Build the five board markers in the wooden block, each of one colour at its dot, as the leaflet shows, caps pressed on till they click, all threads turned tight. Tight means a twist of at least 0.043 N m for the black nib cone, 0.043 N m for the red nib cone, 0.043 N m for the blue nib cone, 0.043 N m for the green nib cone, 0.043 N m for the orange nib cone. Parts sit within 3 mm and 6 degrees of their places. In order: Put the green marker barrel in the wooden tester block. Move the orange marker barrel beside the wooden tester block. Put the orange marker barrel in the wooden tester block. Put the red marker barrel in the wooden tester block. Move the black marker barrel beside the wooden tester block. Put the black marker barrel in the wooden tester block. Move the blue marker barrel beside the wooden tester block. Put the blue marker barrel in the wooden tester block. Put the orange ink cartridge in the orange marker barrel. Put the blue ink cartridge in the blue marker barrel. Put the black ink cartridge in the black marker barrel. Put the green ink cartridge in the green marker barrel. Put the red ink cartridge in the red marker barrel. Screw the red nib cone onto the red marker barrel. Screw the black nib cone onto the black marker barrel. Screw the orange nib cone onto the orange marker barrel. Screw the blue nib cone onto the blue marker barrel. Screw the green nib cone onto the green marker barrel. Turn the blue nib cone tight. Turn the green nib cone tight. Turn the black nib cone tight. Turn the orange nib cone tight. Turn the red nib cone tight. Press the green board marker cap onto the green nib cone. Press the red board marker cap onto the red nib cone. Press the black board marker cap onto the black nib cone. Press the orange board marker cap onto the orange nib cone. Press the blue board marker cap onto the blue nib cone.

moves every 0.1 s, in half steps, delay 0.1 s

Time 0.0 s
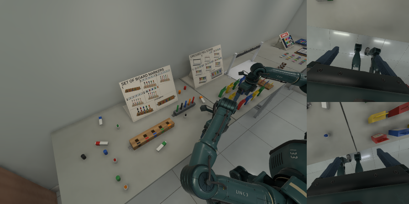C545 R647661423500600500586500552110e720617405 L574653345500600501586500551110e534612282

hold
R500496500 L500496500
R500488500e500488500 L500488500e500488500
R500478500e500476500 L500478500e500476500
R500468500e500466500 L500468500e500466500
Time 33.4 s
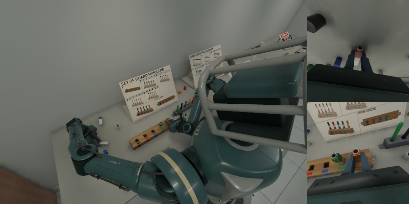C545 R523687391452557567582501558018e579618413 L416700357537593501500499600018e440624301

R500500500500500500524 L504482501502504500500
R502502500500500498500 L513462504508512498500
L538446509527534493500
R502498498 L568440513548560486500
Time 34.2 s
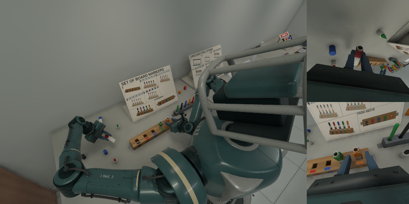C545 R525684389453559566582502557042e579617413 L436683361551584520553451569018e437620284

R533452522447534509500 L595468518584574502500
R534464540432548507500 L593470518587570507500
R535472552427560504500 L593474516590566511500
R534476557429564500500 L593474516592560512500e508520466
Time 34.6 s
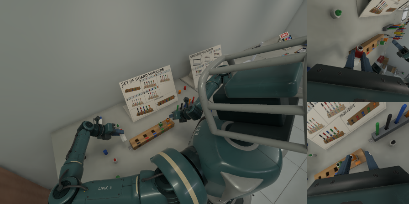C545 R533674394466581548594524526042e599610419 L456676364564567537574433494018e437624273

R534480557434566495500 L593478516593554516500e509522472
R534482559436570488500 L595480516598550521500e509528476
R534486557444568483500 L594488514592542523500
R530490551453562481500 L590496513582532521500
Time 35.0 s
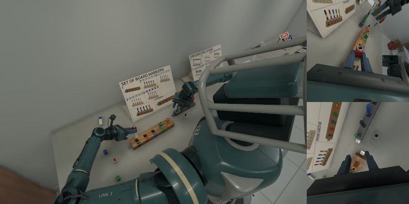C545 R540670407488598517593517467042e618608419 L476672367574546550565470430018e439629266

R524496538470542483500 L565510510554520514500
R515504526486520491500 L536518505524508506500
R507506513495508497500 L513514502506502501500
hold
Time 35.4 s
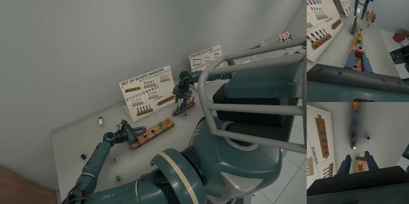C545 R544670415499600499581500442042e620608419 L487674368577534554557500418018e441636266

hold
hold
L500508498
L502514498498500502500
L502518498
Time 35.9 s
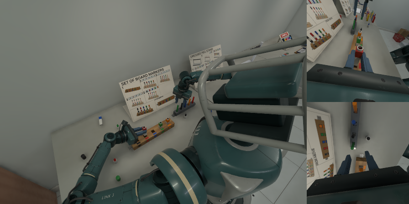C545 R544670415499600499581500441042e620608419 L487675368577534554557500418018e441637266

L500520500
L500522500
L500524500
L500532500
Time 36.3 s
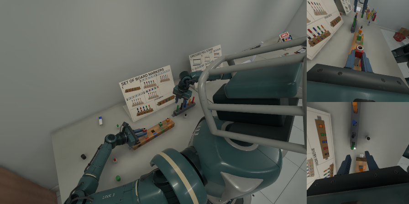C545 R544670415499600499581500441042e620608419 L488679368577535554557500418018e442638266

L500532500
L500524500
L500516500
L500508500
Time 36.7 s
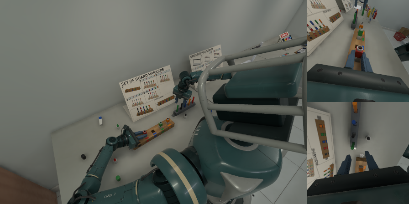C545 R544670415499600499581500441042e620608419 L488685368577535554557500418018e443641267

hold
hold
R501492514502508502500 L500502500498500500526
R505486534505518505500
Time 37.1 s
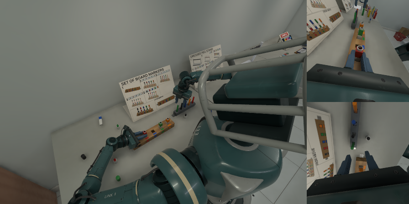C545 R544670415499600499581500441042e620608419 L488685368577535554557500418018e443642267

R511486565509536513500 L500498500e496492503
R516492593510552518500 L498496498
R518500611511564524500 L488488492
R517508617509568527500 L473480487
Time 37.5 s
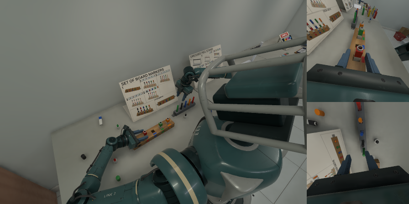C545 R547667430490599507559512420042e626608418 L487685368577536553557500418044e443641267

R514512613508566529500e529510492 L440470498491494504500
R510514604505558527500 L410470518477484507500
R507512576504542522500 L387482539462468512500
R503508546503526514500 L376498553452454516500
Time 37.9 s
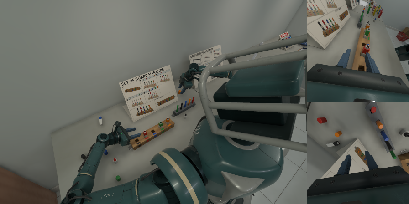C545 R549670453477595519514523404042e632611416 L473680369571545555564493424044e441635266

R500502518501512506500 L371504560453444520500
R499500504500504502500 L367506561455438519500
L367510561461432518500e488464564
L366512563469428520500e493466567
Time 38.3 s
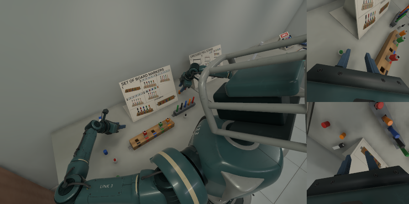C545 R550670457474594522505524403042e633612416 L446680382540571558590482460044e438628276

R500500500 L364512564478426521500e499472576
L367514561485426519500e506480580
L375522557494434520500e513496585
L390528552499444516500e520510582
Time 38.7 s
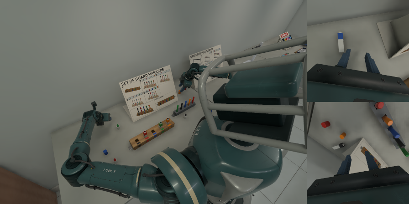C545 R550670457474594522506524403042e633612416 L418683396499582557599492514044e438622291

L427532535502466510500e518514562
L469532516501486506500
L489520506
hold
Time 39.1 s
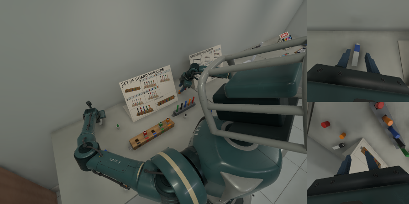C545 R549670457474594522506524403042e633613416 L405689402482582555594498535044e442624304

hold
hold
hold
R510494500500504502500
R518490507501510506500
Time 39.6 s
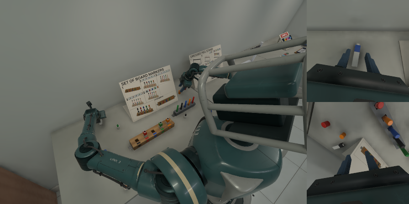C545 R550670457474594522505524403042e633612416 L405690402482582555594498534044e442625305

R514498540499530516500e515498495
R503516579498550529500
R482528604497564537500 L500502500
R465536611494568544500
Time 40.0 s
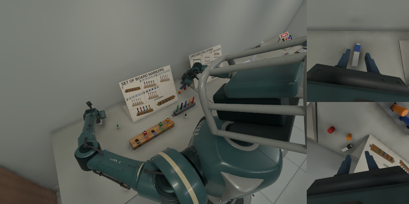C545 R552671468467590529476522405042e636613415 L405690402482582555594498534044e442625305

R453538611493568548500
R452544605491564549500
R453552593491556547500
R462558575492546540500
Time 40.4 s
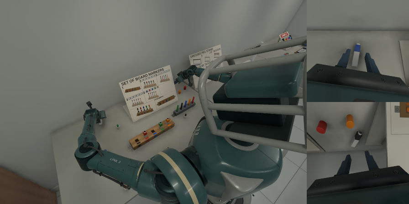C545 R542680491455579542431499428042e624621417 L405690402482582555594498534044e442625305

R478552545495528525500
R491538518498512511500
R497520505
hold
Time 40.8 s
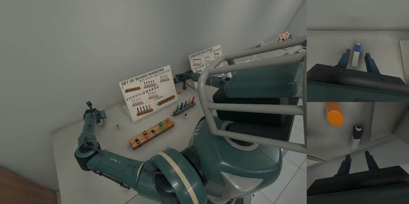C545 R538690499451574547421485441042e612630417 L405690402482582555594498534044e442625305

hold
hold
R498510500
R496524501500498500500
R496538501
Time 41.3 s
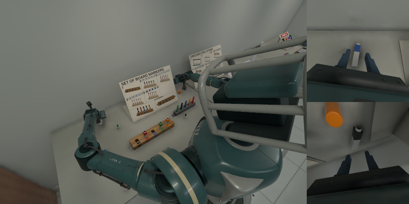C545 R538691499451573547420485441042e611631417 L405690402482582555594498534044e442625305

R498542500500500502471
R498534500
R498524500
hold
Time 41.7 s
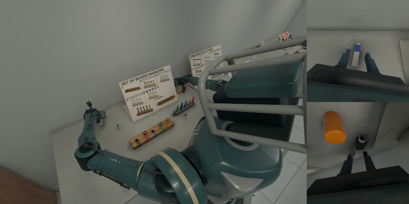C545 R537698499451573547421485441028e608635416 L405690402482582555594498534044e442625305

hold
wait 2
R500506498500498498495
hold
hold
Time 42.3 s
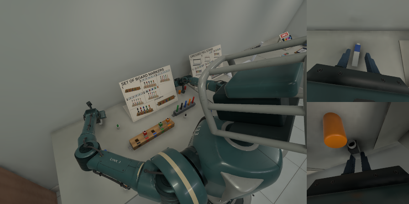C545 R537699499451573548421485441018e607636416 L405690402482582555594498534044e442625305

hold
hold
R503488495
R508470490498496498500
R518450478497490496500
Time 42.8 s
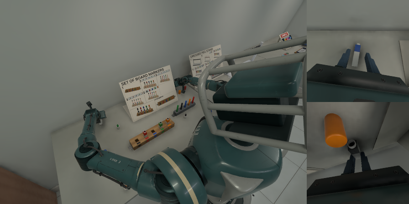C545 R537698499451573547421486440018e608635416 L405690402482582555594498534044e442625305

R529444460495484493500
R534444444494480491500
R535448430494476489500
R532454416496474489500e578460491
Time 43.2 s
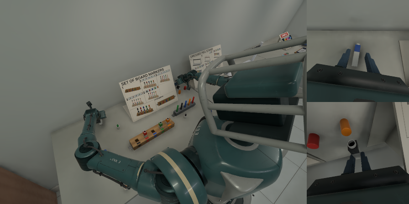C545 R543686490450577539428488432018e622628417 L405690402482582555594498534044e442625305

R529456409496472489500
R521464412496472491500
R515472420496474491500
R508476417496474493500
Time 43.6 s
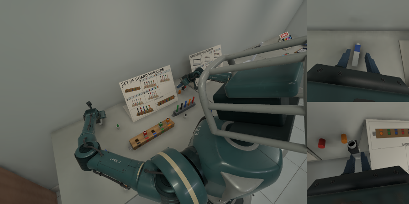C545 R549678472449582528442491419018e637621414 L405690402482582555594498534044e442625305

R502476408496472493500
R497478393497468495500
R492478377497464495500
R488482368497460496500
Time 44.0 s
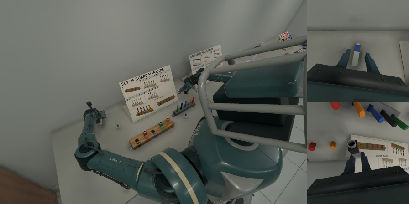C545 R549673451448584516460492409018e645618411 L405690402482582555594498534044e442625305

R481488363498458498500
R477496364496458499500e502492500
R474504367496458501500
R469510365497458505500
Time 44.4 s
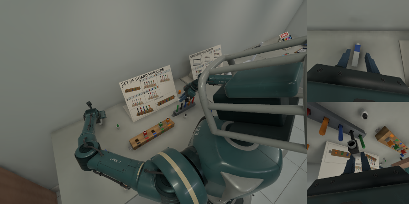C545 R545671423448585499488491401018e648617409 L405690402482582555594498534044e442625305

R469518365499458506500
R468524368499458506500
R465528372500460508500
R463534375500460510500
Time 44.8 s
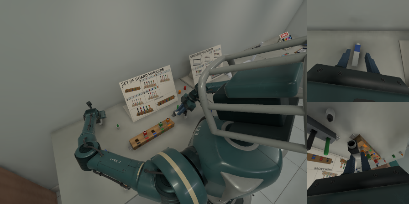C545 R538675395447583482519491402018e644620411 L405690402482582555594498534044e442625305

R463538377500460512500e442536518
R464542381499462515500e437542512
R465546383499464516500e434550507
R469550396501470514500
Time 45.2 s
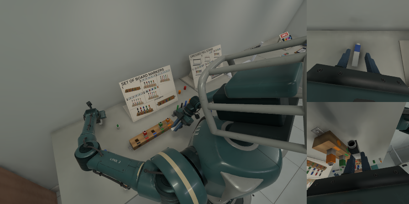C545 R530683368446577467546494412018e631628414 L405690402482582555594498534044e442625305

R473550418500476512500
R483544446500484508500
R493532477501492506500
R499518494
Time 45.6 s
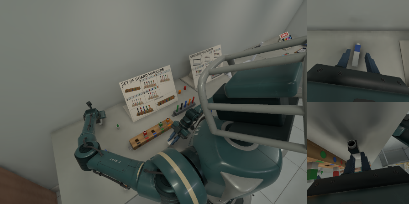C545 R525693353446573459560499420018e620639414 L405690402482582555594498534044e442625305

R500506498500500500500
hold
hold
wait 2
R498504502
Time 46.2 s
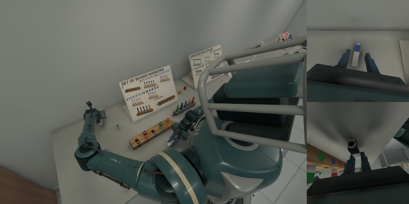C545 R525694352446573459560499420018e619641413 L405690402482582555594498534044e442625305

R499508504
R500512502500500502500
R500512500
R500512500
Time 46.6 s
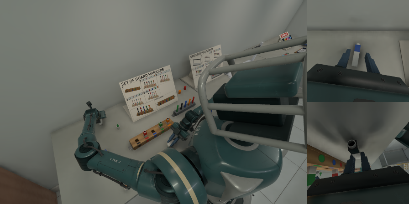C545 R525695353445573459560500420018e619641413 L405690402482582555594498534044e442625305

R500510500
hold
hold
hold
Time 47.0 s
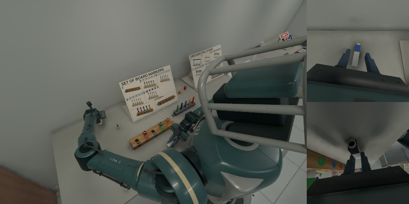C545 R525697353445573459560500420018e620642412 L405690402482582555594498534044e442625305

R500500500500500500512 L506484499
L520466496496502503500
L550448486489508508500
R500498500 L585444475482514512500
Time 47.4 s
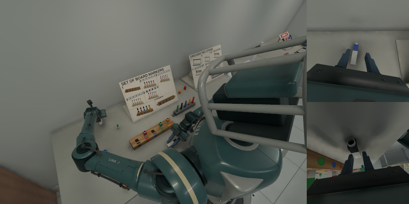C545 R525697353445573459560500420030e620642412 L408685401481582554594500533044e441622303

R500482500 L608452468473520518500
R503462505502498500500 L619466464465526521500
R514442528508494498500 L623476461463528521500
R525430556516488497500e525422522 L627482461461530520500e508460529
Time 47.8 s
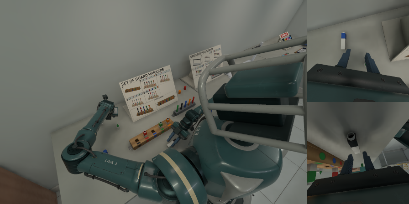C545 R526692354446573459561501421030e620640413 L431676394476589540597519516044e439613298

R541434584527476493500 L629486460461530520500e515458544
R551448604535468491500 L627490463459530518500
R555460613538462488500 L627494463458530514500
R558466619538460486500 L629498460458532512500
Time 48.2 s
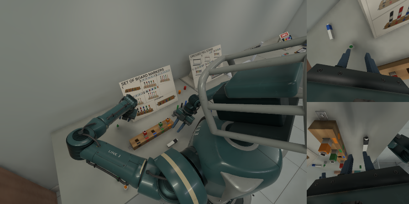C545 R535680373456584467574513434030e628623416 L457673385469593520593534488044e441605306

R559470623538458484500 L630500458457532511500
R559474621535458483500 L627502461457530511500e556486589
R561478623533456481500 L629504462457530509500e570490594
R561480624531456480500 L629508460456530507500e577500591
